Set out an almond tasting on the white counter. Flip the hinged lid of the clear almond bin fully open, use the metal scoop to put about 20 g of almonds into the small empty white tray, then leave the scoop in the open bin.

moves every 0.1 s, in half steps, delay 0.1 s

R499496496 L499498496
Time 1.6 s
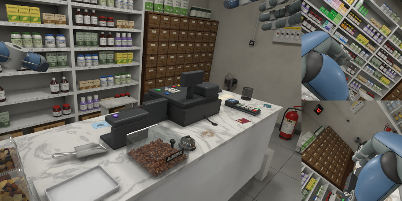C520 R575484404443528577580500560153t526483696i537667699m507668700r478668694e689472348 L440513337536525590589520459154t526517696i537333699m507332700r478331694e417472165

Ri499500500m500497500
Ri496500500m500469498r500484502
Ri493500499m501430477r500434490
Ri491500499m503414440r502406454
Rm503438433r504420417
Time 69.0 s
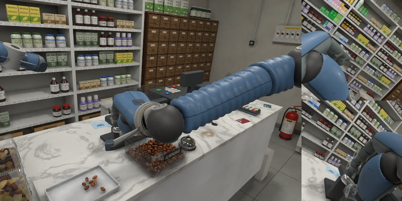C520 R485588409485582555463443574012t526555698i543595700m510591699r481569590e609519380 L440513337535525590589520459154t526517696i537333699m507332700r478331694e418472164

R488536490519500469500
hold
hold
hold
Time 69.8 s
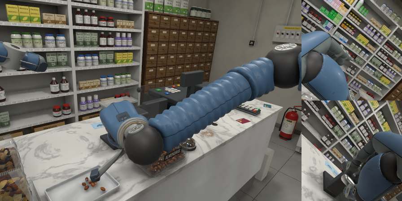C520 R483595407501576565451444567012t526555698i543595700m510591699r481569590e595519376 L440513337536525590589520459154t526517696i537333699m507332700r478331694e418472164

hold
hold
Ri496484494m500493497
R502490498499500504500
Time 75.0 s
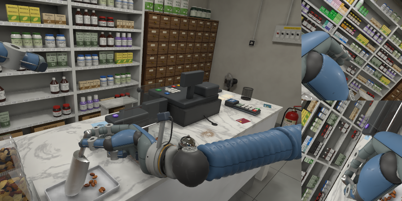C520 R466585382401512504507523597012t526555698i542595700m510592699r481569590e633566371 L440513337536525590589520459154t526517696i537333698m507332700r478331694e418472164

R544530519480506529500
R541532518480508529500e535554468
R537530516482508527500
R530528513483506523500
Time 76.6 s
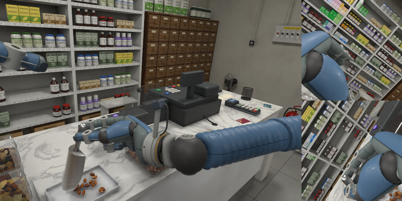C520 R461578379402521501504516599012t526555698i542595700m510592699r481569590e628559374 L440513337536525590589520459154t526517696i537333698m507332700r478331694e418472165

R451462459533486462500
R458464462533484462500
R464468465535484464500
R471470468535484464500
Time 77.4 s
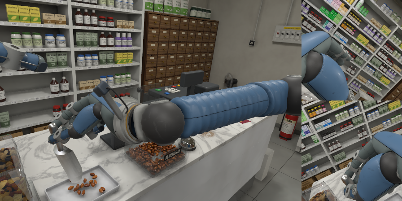C520 R449571368419559501488482598012t526555698i541595700m510592699r481569590e608537378 L440513337536525590589520459154t526517696i537333699m507332700r478331694e418472164

hold
hold
hold
hold
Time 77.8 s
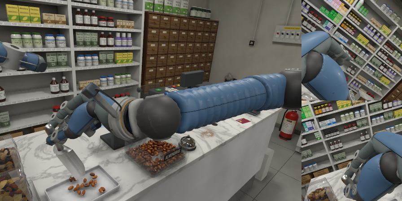C520 R448571367423563502484477596012t526555698i541595700m510592699r481569590e606534378 L440513337536525590589520459154t526517696i537333698m507332700r478331694e418472164

hold
R524486523504502497500
R544478548507506495500
R564468571513508490500
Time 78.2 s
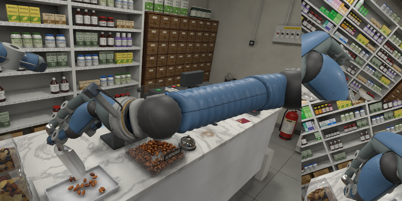C520 R449570368423564503484476596012t526555698i541595700m510591699r481569590e606534378 L440513336536525590589520459154t526517696i537333698m507332700r478331694e418472164

R573466578512508488500e559462513
R575464579512508488500e560464511
R573468580512508486500e560472509
R573468580514508488500
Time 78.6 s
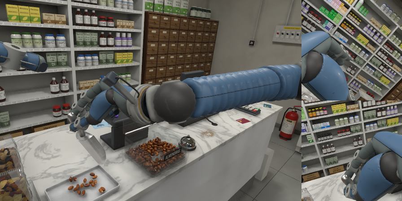C520 R460566380427567510487471595012t526555698i541595700m510591699r481569590e615528380 L440513337536525590589520459154t526517696i537333698m507332700r478331694e418472164

R573470580514508488500
R577476577514508486500
R580482572514508486500e559478503
R583490566516508483500e559486501
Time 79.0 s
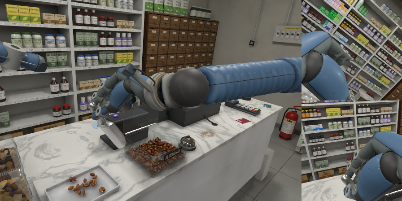C520 R472563393432572518488465593012t526555698i541595700m510591699r481569590e626523381 L440513337536525590589520459154t526517696i537333699m507332700r478331694e418472164

R584500560516506483500
R587514553516506483500
R586524547516506483500
R579538540514504486500
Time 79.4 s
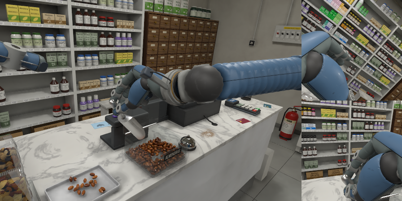C520 R485563403440575526488459590012t526555698i541595700m510591699r481569590e636520381 L440513337536525590589520459154t526517696i537333699m507332700r478331694e418472164

R570552535510504486500e544518495
R557568527509502491500e534532495
R546580521505502493500e526538496
R535582515503502495500e516536498
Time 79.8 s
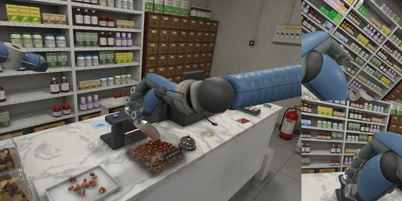C520 R496572409445577531486455588012t526555698i541596700m510591699r481569590e645522380 L440513337536525590589520459154t526517696i537333698m507332700r478331694e418472164

R528580512503502495500e504538497
R522574509
R515564504503502495500
R511556502503500495500
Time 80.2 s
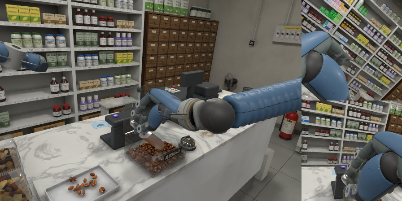C520 R501585411447578533486453587012t526555698i541596700m510591699r481569590e648528379 L440513337536525590589520459154t526517696i537333699m507332700r478331694e418472164

R508552499503500493500
R506548497506500489500
R503544493512500486500t505526491m500494498
R501540494515500481500
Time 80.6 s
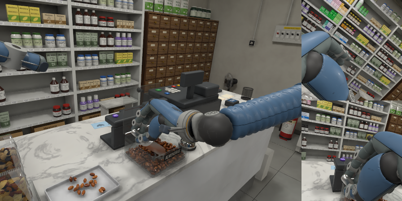C520 R502593411449579535484452586012t526555698i541596700m510591699r481569590e647531379 L440513337536525590589520459154t526517696i537333698m507332700r478331694e418472164

R501536494517500479500
R499534494517500479500e454516503
R499532496517500479500
R500524498
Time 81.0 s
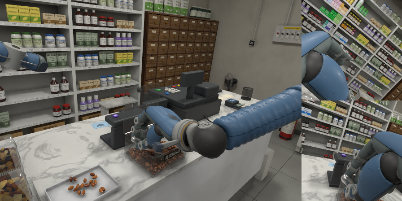C520 R502599411458581542479446582012t526555698i541596700m511591699r481569590e642532380 L440513337536525590589520459154t526517696i537333698m507332700r478331694e418472164

hold
hold
R504500499
R504500499500500500500
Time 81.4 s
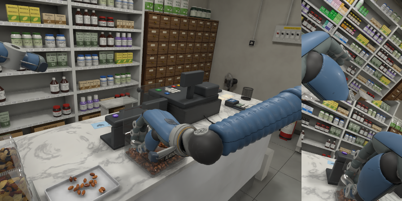C520 R502602411462581545476444580012t526555698i541596700m511591699r481569590e638533380 L440513337536525590589520459154t526517696i537333699m507332700r478331694e418472165

hold
hold
hold
R504498499
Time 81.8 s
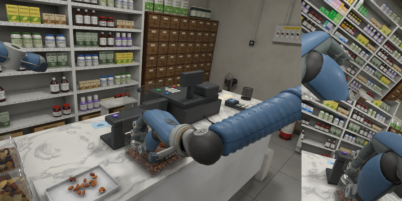C520 R502602411463581545476444579012t526555698i541596700m511591699r481569590e638533380 L440513337536525590589520459154t526517696i537333698m507332700r478331694e418472165

hold
hold
hold
hold
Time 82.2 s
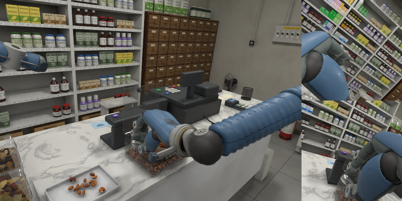C520 R502602411463581545476444579012t526555698i541596700m511591699r481569590e638533380 L440513337536525590589520459154t526517696i537333699m507332700r478331694e418472165

hold
hold
hold
hold
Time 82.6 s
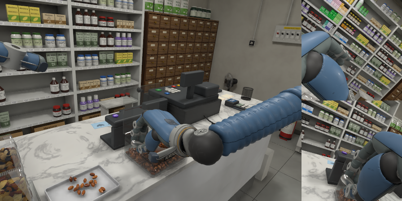C520 R502602411463581545476444579012t526555698i541596700m511591699r481569590e638533380 L440513337536525590589520459154t526517696i537333699m507332700r478331694e418472165

hold
hold
hold
hold
hold
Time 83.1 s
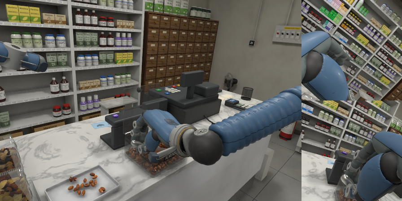C520 R502602411463581545476444579012t526555698i541596700m511591699r481569590e638533380 L440513337536525590589520459154t526517696i537333699m507332700r478331694e418472165

hold
hold
hold
hold
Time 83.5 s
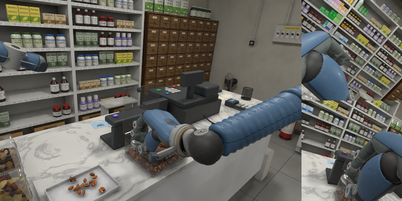C520 R502602411463581545476444579012t526555698i541596700m511591699r481569590e638533380 L440513337536525590589520459154t526517696i537333699m507332700r478331694e418472165

hold
hold
hold
hold
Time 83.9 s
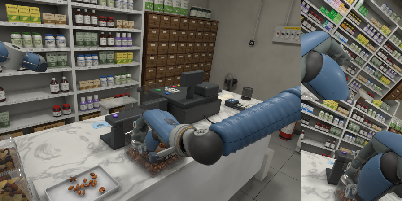C520 R502602411463581545476444579012t526555698i541596700m511591699r481569590e638533380 L440513337536525590589520459154t526517696i537333699m507332700r478331694e418472165

hold
hold
hold
hold
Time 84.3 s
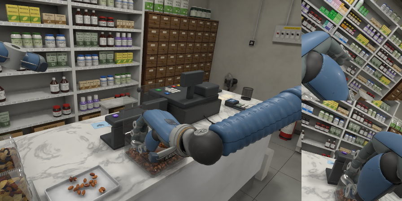C520 R502602411463581545476444579012t526555698i541596700m511591699r481569590e638533380 L440513337536525590589520459154t526517696i537333698m507332700r478331694e418472165

hold
hold
hold
hold
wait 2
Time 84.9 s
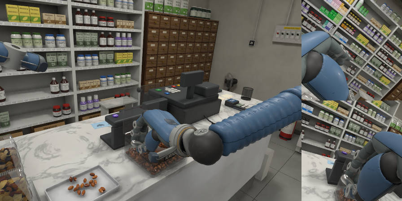C520 R502602411463581545476444579012t526555698i541596700m511591699r481569590e638533380 L440513337536525590589520459154t526517696i537333698m507332700r478331694e418472165

hold
hold
hold
hold
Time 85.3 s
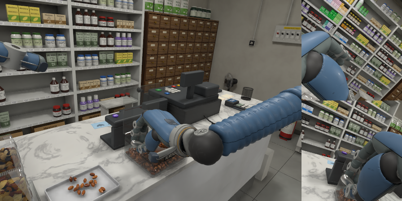C520 R502602411463581545476444579012t526555698i541596700m511591699r481569590e638533380 L440513337536525590589520459154t526517696i537333699m507332700r478331694e418472165

hold
hold
hold
Rt504526491
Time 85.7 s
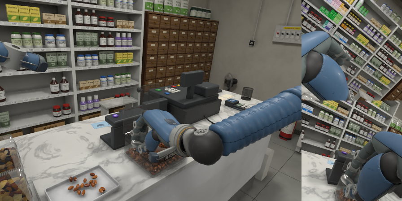C520 R502602411463581545476444579012t526555698i541596700m511591699r481569590e638533380 L440513337536525590589520459154t526517696i537333699m507332700r478331694e418472165

hold
hold
hold
hold
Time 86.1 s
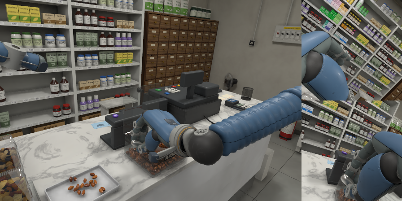C520 R502602411463581545476444579012t526555698i541596700m511591699r481569590e638533380 L440513337536525590589520459154t526517696i537333699m507332700r478331694e418472165

hold
hold
hold
hold
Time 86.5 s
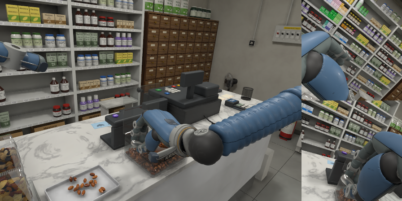C520 R502602411463581545476444579012t526555698i541596700m511591699r481569590e638533380 L440513337536525590589520459154t526517696i537333699m507332700r478331694e418472165

hold
hold
hold
hold
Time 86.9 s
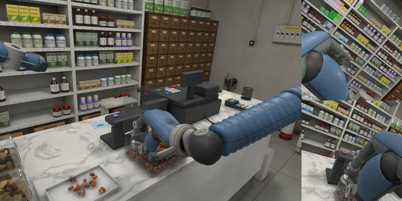C520 R502602411463581545476444579012t526555698i541596700m511591699r481569590e638533380 L440513337536525590589520459154t526517696i537333699m507332700r478331694e418472165

hold
hold
hold
hold
Rt503523492i498483494m500495498
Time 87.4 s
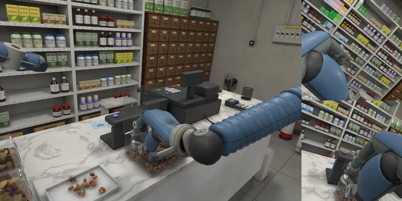C520 R502602411463581545476444579012t526555698i541596700m511591699r481569590e638533380 L440513337536525590589520459154t526517696i537333699m507332700r478331694e418472165

Rt501510497i499492497m500498499
Rt500499500i500501500m500501500
Rt500499500i499502500m500502500
Rt500498500i499503500m500503500
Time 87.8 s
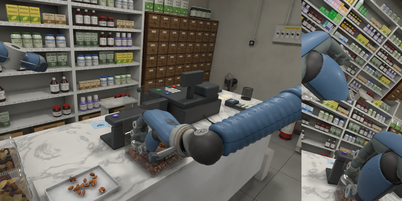C520 R502602411463581545476444580014t526554698i542596700m511592699r481569590e638533380 L440513337536525590589520459154t526517696i537333698m507332700r478331694e418472165

Rt500497500i500504500m500504500
Rt500491500i500509500m500511500r500498505
Rt500489500i500510500m500514500r501496510
Ri500507500r501497512
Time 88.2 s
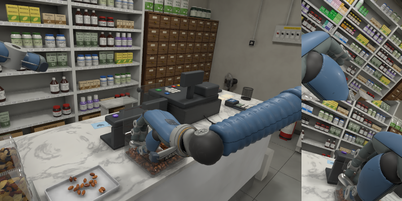C520 R502602411462581545476444580024t526549698i541602700m511598699r481568591e638533380 L440513337536525590589520459154t526517696i537333699m507332700r478331694e418472165

Rr500499509
Rr500500507
hold
hold
